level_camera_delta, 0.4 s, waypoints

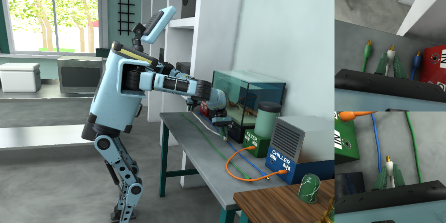R 379 568 1284, 14 87 -48, -96 1 -27, 17. L 224 568 1802, -13 86 49, 96 0 26, 17. Base. Camera 1415, 2 31 95, 100 -6 0

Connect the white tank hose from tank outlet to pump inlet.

R492394522499447500483 L504399502500553501483 B500500500
